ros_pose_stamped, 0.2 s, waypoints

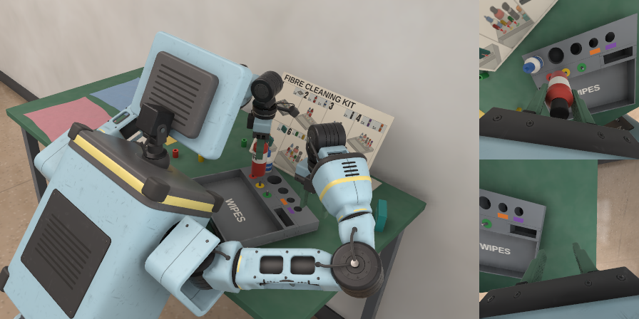R 413 -315 151, 1 0 -100, 8 -100 0, 52. L 504 -47 153, 0 1 -100, -81 -59 0, 43. Base. Camera -420 -804 920, 61 56 -56, 70 -71 6
right_pose: {position: {x: 0.4127, y: -0.3148, z: 0.1510}, orientation: {x: 0.999, y: 0.042, z: 0.004, w: 0.002}}
right_gripper: {position: 0.0519}
left_pose: {position: {x: 0.5045, y: -0.0468, z: 0.1534}, orientation: {x: -0.892, y: 0.453, z: 0.003, w: 0.003}}
left_gripper: {position: 0.0434}
base: {forward: 0.0000, left: 0.0000, turn_left: 0.000}

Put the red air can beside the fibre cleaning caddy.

right_pose: {position: {x: 0.4126, y: -0.3146, z: 0.1511}, orientation: {x: 0.999, y: 0.042, z: 0.005, w: 0.002}}
left_pose: {position: {x: 0.5327, y: -0.0646, z: 0.1494}, orientation: {x: -0.888, y: 0.459, z: -0.002, w: 0.003}}
left_gripper: {position: 0.0334}
